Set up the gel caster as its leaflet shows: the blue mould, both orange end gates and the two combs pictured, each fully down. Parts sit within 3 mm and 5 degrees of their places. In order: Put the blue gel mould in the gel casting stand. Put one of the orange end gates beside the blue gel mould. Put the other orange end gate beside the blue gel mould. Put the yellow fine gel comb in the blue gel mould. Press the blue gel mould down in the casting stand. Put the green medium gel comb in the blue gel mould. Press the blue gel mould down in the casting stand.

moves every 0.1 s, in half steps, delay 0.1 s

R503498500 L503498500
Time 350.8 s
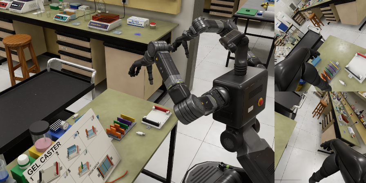C532 R564659618500600500434500575096t515488623i521606624m504606625r487607622l472604602e640632648 L506658537500600500566500425096t515512623i521394624m504394625r487393622l472396602e550648457

hold
Ri501500500r500489501l500498501
Ri502500500m501500500r500458494l502476507
Ri502500500m502500500r502437467l506446496
Rm502500500r503449447l507439468
Rr502476456l505461455
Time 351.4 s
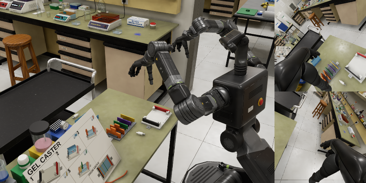C532 R564659618500600500434500575096t515488623i523605624m505606625r488551603l476563606e640632648 L506658537500600500566500425096t515512623i521394624m504394625r487393622l472396602e550648457

Rl501489465
Rr500500496l500501484
Rr500500498l500501494
Rr500501496l501500497
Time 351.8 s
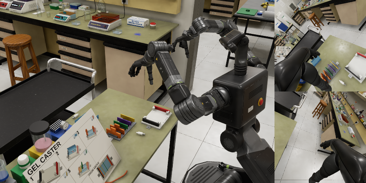C532 R564659618500600500434500575096t515488623i523606624m506606625r490539570l478539562e640632648 L506658537500600500566500425096t515512623i521394624m504394625r487393622l472396602e550648457

R503500500499502502500
R501500498495504503500r500500498
R501502496490506505500r500500499
R501502496486508507500e509500505
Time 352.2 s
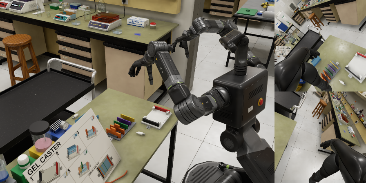C532 R564660618499600498436501577096t515488623i523606624m506606625r490540567l479539560e640633648 L506658537500600500566500425096t515512623i521394624m504394625r487393622l472396602e550648457

R501502493482510508500
R501502490477512511500e515498508
R501504487474514512500e516502512
R501502487470518513500e518500510
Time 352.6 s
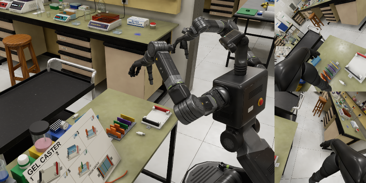C532 R563660615492599485441507580096t515488623i523606624m506606625r490540566l479539560e643632650 L506658537500600500566500425096t515512623i521394624m504394625r487393622l472396602e550648457

R500502484466522515500e516504512
R502500483461526514500e519504514
R503500481457528513500e521506516
R504498480451532513500e527506518
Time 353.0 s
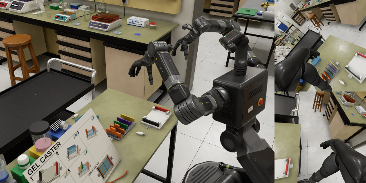C532 R562661611479591465453522585096t515488623i523606624m506606625r490540566l479539560e647633652 L506658537500600500566500425096t515512623i521394624m504394625r487393622l472396602e550648457

R504496480447534512500e527508518
R506492481443538511500e530506518
R507494471438532504500e525510517
R510494453435514496500e518514516
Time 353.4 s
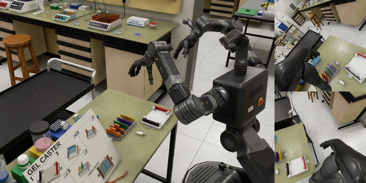C532 R562659606461571442471550581096t515488623i523606624m506606625r490540566l479539560e653635656 L506658537500600500566500425096t515512623i521394624m504394625r487393622l472396602e550648457

R513490434430496492500e508518515
R511476430427490492500e504522517 L502496501
R511462433423492491500e502522515
R508448443420496491500e502524515
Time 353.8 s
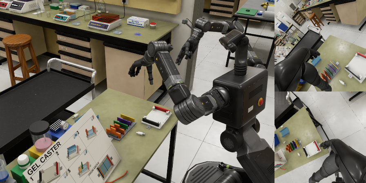C532 R564655593463538415474584549096t515488623i523606624m506606625r490540566l479539560e654638659 L506658537500600500566500425096t515512623i521394624m504394625r487393622l472396602e550648457

R501434456416500493500e502524515
R494422473416504493500e504526517
R488414492413510490500e502526515
R480410514411516489500e507528517
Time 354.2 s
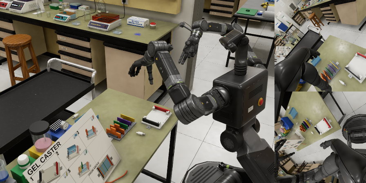C532 R563640584462489408480598496096t515488623i523606624m506606625r490540566l479539560e656643662 L506658537500600500566500425096t515512623i521394624m504394625r487393622l472396602e550648457

R471412536411520486500e508530518
R463416558411524483500e505528515
R455426578412528479500e505530515
R450446597415530476500e507528514
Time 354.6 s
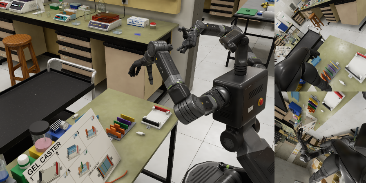C532 R556622593446445436486581443096t515488623i523606624m506606625r490540566l479539560e657648665 L506658537500600500566500425096t515512623i521394624m504394625r487393622l472396602e550648457

R446462613417532473500e504530514
R446484623420534467500e508530512
R449508628421534463500e508532515
R452534631422534458500e509530514
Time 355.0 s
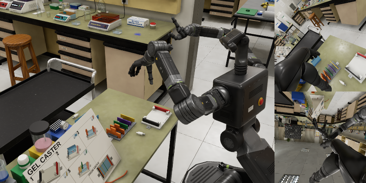C532 R544616617424436486482542411096t515488623i523606624m506606625r490540566l479539560e659653668 L506658537500600500566500425096t515512623i521394624m504394625r487393622l472396602e550648457

R454556646431540458500e512532513
R454578670439552454500
R453580669432552451500
R458578644415546452500
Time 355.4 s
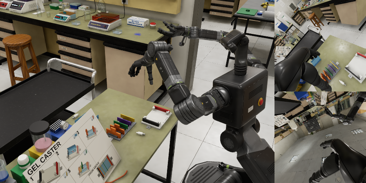C532 R534630650413466535460506408096t515488623i523606624m506606625r490540566l479539560e660659670 L506658537500600500566500425096t515512623i521394624m504394625r487393622l472396602e550648457

R465574616404542458500e462530498
R477580599403542465500e460530497
R489580591404546469500e464526495
R500584579406546474500e467528495
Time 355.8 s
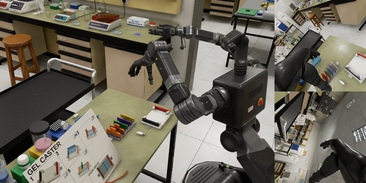C532 R528648674426523563433468433096t515488623i523606624m506606625r490540566l479539560e653665669 L506658537500600500566500425096t515512623i521394624m504394625r487393622l472396602e550648457

R509584566409548476500
R515582553414548480500
R517578541419548483500
R522576533427548484500
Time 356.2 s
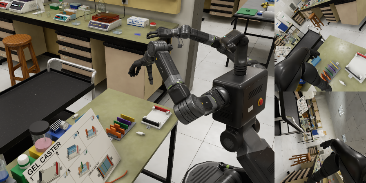C532 R530667686453571553413454484096t515488623i523606624m506606625r490540566l479539560e648669668 L506658537500600500566500425096t515512623i521394624m504394625r487393622l472396602e550648457

R524572524434546484500e473524492
R525568517440546487500
R525562511444544488500
R524554505451540489500
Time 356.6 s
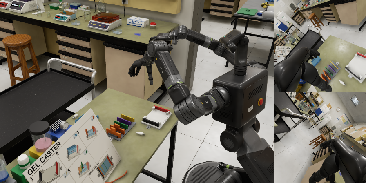C532 R535683690474593526411466532096t515488623i523606624m506606625r490540566l479539560e643673667 L506658537500600500566500425096t515512623i521394624m504394625r487393622l472396602e550648457

R524548503457536489500e484514494
R524542500462532488500e484514494
R520536499468528488500e481514491
R518528497474524490500
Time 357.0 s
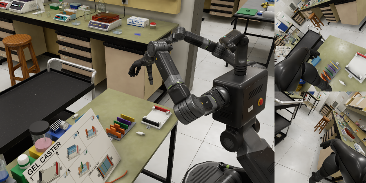C532 R540693690485599503421486559096t515488623i523606624m506606625r490540566l479539560e641676666 L506658537500600500566500425096t515512623i521394624m504394625r487393622l472396602e550648457

R515522498480520493500
R513516498486516495500
R510510498490510496500
R507504498494506498500
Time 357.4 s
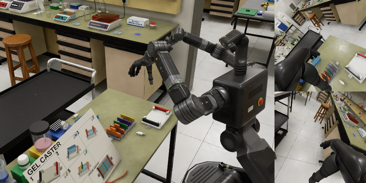C532 R542698689489599491429498570096t515488623i523606624m506606625r490540566l479539560e639677665 L506658537500600500566500425096t515512623i521394624m504394625r487393622l472396602e550648457

hold
R503498500
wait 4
R506496500
hold
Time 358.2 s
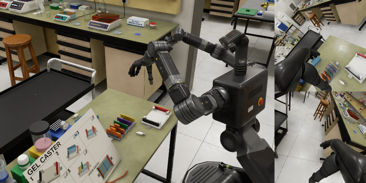C532 R543698688489599490430500572096t515488623i523606624m506606625r490540566l479539560e639677665 L506658537500600500566500425096t515512623i521394624m504394625r487393622l472396602e550648457

hold
hold
B500501500
B499505501
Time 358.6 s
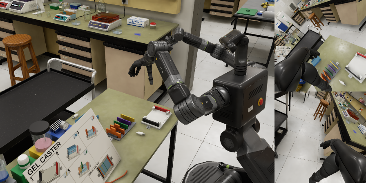C532 R543698688489599490430500572096t515488623i523606624m506606625r490540566l479539560e639677665 L506658537500600500566500425096t515512623i521394624m504394625r487393622l472396602e550648457

B499511503
B498519505
B496527507
B495535509
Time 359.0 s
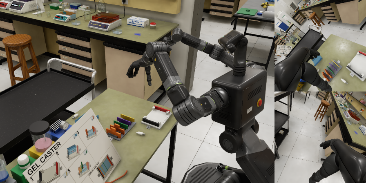C532 R537698683489599489429500571096t515488623i523606624m506606625r490540566l479539560e633677660 L502658531500600500567500425096t515512623i521394624m504394625r487393622l472396602e546648450

B494541511
B494546512
B493551513
B492557515
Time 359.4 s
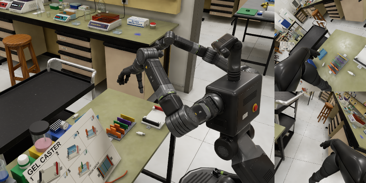C532 R520698664490599489427500568096t515488623i523606624m506606625r490540566l479539560e617677646 L490658511500600500569500428096t515512623i521394624m504394625r487393622l472396602e537648433

B492561516
B491564517
B491566517
B491566517
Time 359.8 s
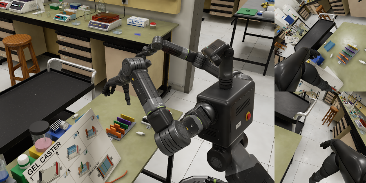C532 R497698638490599489424500565096t515488623i523606624m506606625r490540566l479539560e596677625 L474658484500600500572500431096t515512623i521394624m504394625r487393622l472396602e526649409

B491567517
B490568518
B491565517
B491563517
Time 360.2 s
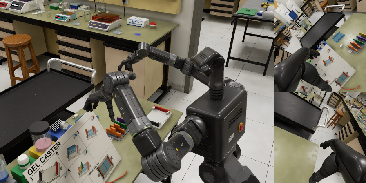C532 R475698610491599488421500561096t515488623i523606624m506606625r490540566l479539560e574677601 L460658455500600500576500435096t515512623i521394624m504394625r487393622l472396602e515648382

B492560516
B492556515
B493551513
B494546512
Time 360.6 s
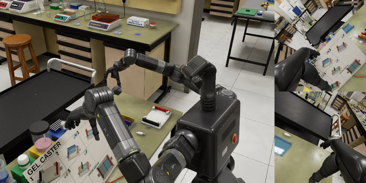C532 R457698585492599488418500558096t515488623i523606624m506606625r490540566l479539560e556677581 L448658429500600500578500438096t515512623i521394624m504394625r487393622l472396602e507648359

B495540510
B495534509
B496526506
B498518505
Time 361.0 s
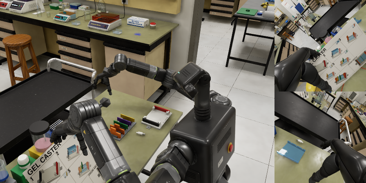C532 R446698569492599488417500556096t515488623i523606624m506606625r490540566l479539560e546677568 L442658413500600500580500440096t515512623i521394624m504394625r487393622l472396602e502648345

B499511503
hold
hold
hold
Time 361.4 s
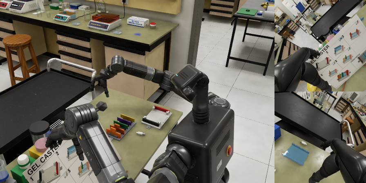C532 R445698567492599488417500555096t515488623i523606624m506606625r490540566l479539560e544677565 L441658411500600500580500440096t515512623i521394624m504394625r487393622l472396602e501648342

hold
hold
hold
hold
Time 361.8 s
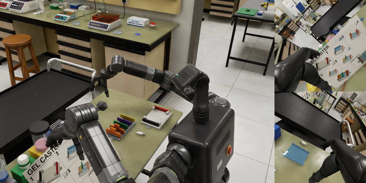C532 R444698566492599488417500555096t515488623i523606624m506606625r490540566l479539560e544677565 L441658410500600500580500440096t515512623i521394624m504394625r487393622l472396602e501648342

hold
R489510491t500501500i500495501m500498500
R473522479t500505501i500494501m500495500
R452542463
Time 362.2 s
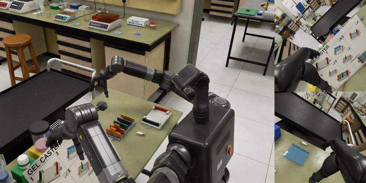C532 R442700565492599487417500555096t515489623i523601625m506604625r490540566l479539560e542678563 L441658411500600500580500440096t515512623i521394624m504394625r487393622l472396602e501648342

R438552456t500504501m501500500
R432564451t500507502i500497501m500498501r500500499l500500499
R435568453t500501500i501500500m500498500r500501500
R455574469
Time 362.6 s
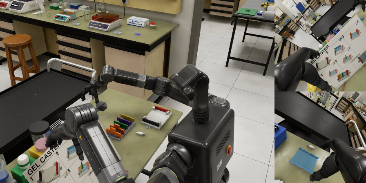C532 R429713556492599487416501555089t515496625i523598626m506601626r490540566l479539559e531682552 L441658410500600500580500440096t515512623i521394624m504394625r487393622l472396602e501648342

R476574482
R493568496i500501500
R498552499
R503528500
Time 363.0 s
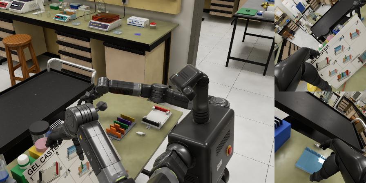C532 R425726554492599488417500555091t515494624i524600625m506600625r490541566l479539559e529688548 L441658411500600500580500440096t515512623i521394624m504394625r487393622l472396602e501648342

hold
hold
hold
hold
R502506501
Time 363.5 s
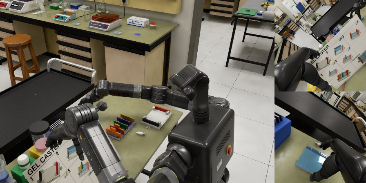C532 R425728553492599488417500555091t515494624i524600626m506600625r490541566l479539559e529690548 L441658410500600500580500440096t515512623i521394624m504394625r487393622l472396602e501648342

R500518503500502500500
R502528501e498506496
R502528501
R503526503
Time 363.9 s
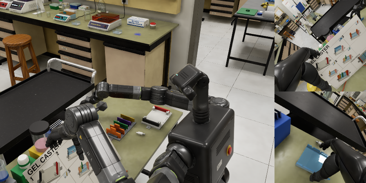C532 R425732554492599488417500556091t515494624i524600626m506600625r490541566l479539559e529691548 L441658410500600500580500440096t515512623i521394624m504394625r487393622l472396602e501648342

R503524500
R503514500
hold
hold
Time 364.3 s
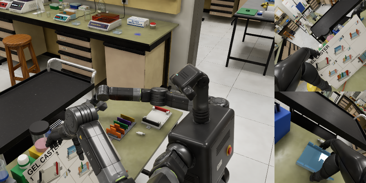C532 R425736554492599488417500556091t515494624i524600626m506600625r490541566l479539559e529693548 L441658410500600500580500440096t515512623i521394624m504394625r487393622l472396602e501648342

Rt500504500i500498500m500497500
Rt500506500i500495500m500495500
Rt500506500m500495500
Rt500506500i500496500m500495500
Rt500506500i500496500m500495500
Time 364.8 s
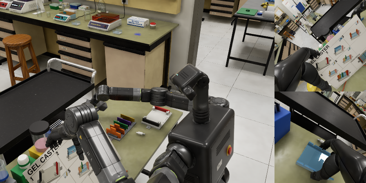C532 R425736554492599488417500556079t515501624i524595626m506595625r490541566l479539559e529693548 L441658411500600500580500440096t515512623i521394624m504394625r487393622l472396602e501648342

Rt500506500i500496500m500495500
Rt500501500i500496500m501500500
Rt500505500i500499500m500498500
Rt500513501i500496501m500495500r500500497l500500498
Rt501520500i499493501m499491500l501500497
R503494500t501519500i499491501r500500497
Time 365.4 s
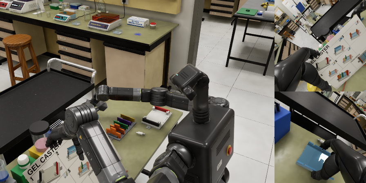C532 R425736554492599488417500556074t515504624i524593626m506593625r490541565l478539558e529693548 L441658411500600500580500440096t515512623i521394624m504394625r487393622l472396602e501648342

R503476500m500490499r500500497l501501497
R503452500r500500497
R507420501l500500498
R520406502r500500497l500500498
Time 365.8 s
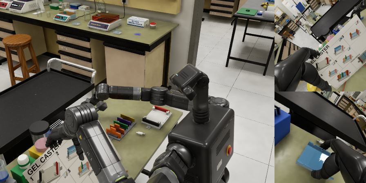C532 R425730554492599488417500556073t515504625i524592626m506592625r490541561l479540555e529689548 L441658411500600500580500440096t515512623i521394624m504394625r487393622l472396602e501648342

R553416504498498499500
R588444508r500501497l500501498e565490578
R611474513497498497500
R620492512495498496500
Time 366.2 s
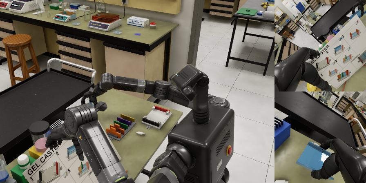C532 R436716554492599488417500555073t515504625i524592626m506592625r490541558l479540552e540686562 L441658410500600500580500440096t515512623i521394624m504394625r487393622l472396602e501648342

R622502509497498495500r500501498l500501499
R622500509497498495500
R624500510497498495500
R624500510497498495500e599506547
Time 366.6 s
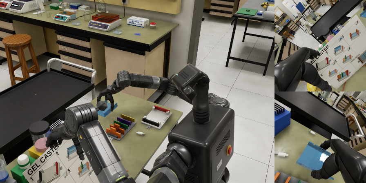C532 R460716556494599486416503554073t515504625i524592626m506592625r490542556l478541551e559690574 L441658411500600500580500440096t515512623i521394624m504394625r487393622l472396602e501648342

R621502511497498495500e602502542
R621502511497496495500
R621504511
R622502509497498495500
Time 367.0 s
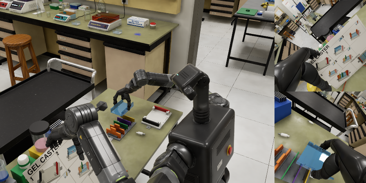C532 R483716558497599485415506553073t515504625i524592626m506592625r490542556l478541551e580691581 L441658411500600500580500440096t515512623i521394624m504394625r487393622l472396602e501648342

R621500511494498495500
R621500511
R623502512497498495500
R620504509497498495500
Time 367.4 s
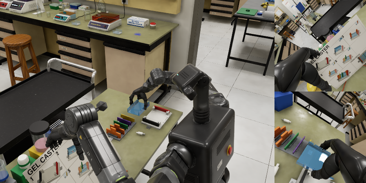C532 R507717560499598483415508552073t515504625i524592626m506592625r490542556l478541551e602690582 L441658411500600500580500440096t515512623i521394624m504394625r487393622l472396602e501648342

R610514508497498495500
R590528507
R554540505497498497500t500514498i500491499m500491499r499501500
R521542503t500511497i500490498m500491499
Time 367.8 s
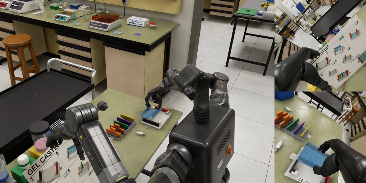C532 R527720561502598482415511551048t516521624i523584626m506583624r490542556l478541551e623687578 L441658410500600500580500440096t515512623i521394624m504394625r487393622l472396602e501648342

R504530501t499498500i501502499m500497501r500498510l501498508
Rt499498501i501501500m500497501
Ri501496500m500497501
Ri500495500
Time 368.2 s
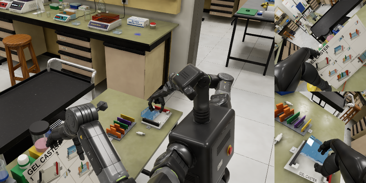C532 R528725561502598481414512550040t515524624i524581625m506577625r490540565l479539558e624688578 L441658411500600500580500440096t515512623i521394624m504394625r487393622l472396602e501648342

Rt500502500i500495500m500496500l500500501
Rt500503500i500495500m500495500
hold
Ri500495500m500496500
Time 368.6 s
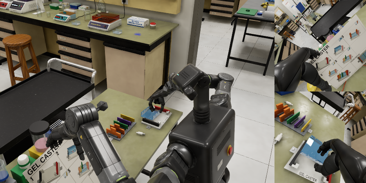C532 R528725561502598481414512550031t515527624i524573625m506571625r490540566l479539560e624688578 L441658410500600500580500440096t515512623i521394624m504394625r487393622l472396602e501648342

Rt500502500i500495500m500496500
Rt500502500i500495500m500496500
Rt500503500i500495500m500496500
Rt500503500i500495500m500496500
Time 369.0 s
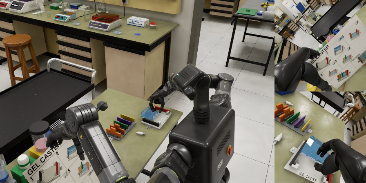C532 R528725561502598481414512550023t515529624i524567625m506566625r490540566l479539560e624688578 L441658410500600500580500440096t515512623i521394624m504394625r487393622l472396602e501648342

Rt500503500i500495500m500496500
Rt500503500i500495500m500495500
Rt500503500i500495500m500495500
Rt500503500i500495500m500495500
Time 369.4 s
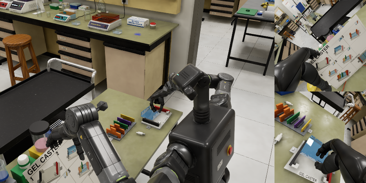C532 R528725561502598481414512550014t515532624i524561625m506561625r490540566l479539560e624688578 L441658410500600500580500440096t515512623i521394624m504394625r487393622l472396602e501648342

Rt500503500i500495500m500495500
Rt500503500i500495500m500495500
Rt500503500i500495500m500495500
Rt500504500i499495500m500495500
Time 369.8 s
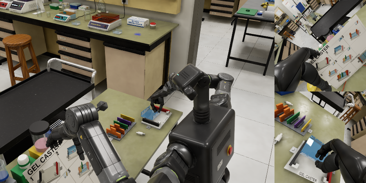C532 R528725561502598481414512550004t515536624i524555626m506555625r490540566l479539560e624688578 L441658410500600500580500440096t515512623i521394624m504394625r487393622l472396602e501648342

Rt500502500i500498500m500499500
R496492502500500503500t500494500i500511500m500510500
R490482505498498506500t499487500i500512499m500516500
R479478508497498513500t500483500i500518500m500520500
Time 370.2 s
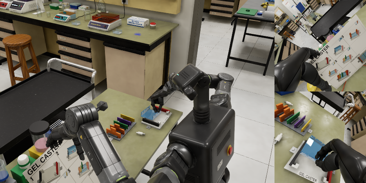C532 R528724561501598481414511550007t515535624i524557626m506557625r490540566l479539560e624688578 L441658410500600500580500440096t515512623i521394624m504394625r487393622l472396602e501648342

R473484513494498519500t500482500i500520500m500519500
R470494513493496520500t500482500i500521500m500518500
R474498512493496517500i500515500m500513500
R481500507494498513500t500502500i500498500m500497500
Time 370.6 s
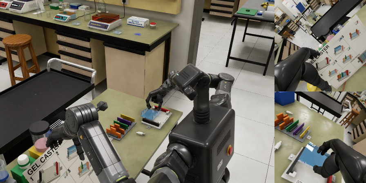C532 R522722563491597477412503548053t515513624i524581625m506581625r490540566l479539560e625688577 L441658410500600500580500440096t515512623i521394624m504394625r487393622l472396602e501648342

Rt500501500i500498500m500498500
Rt500495500i500504500m500504500
Rt500487500i500513500m500513500
Rt500483500i500517500m500517500
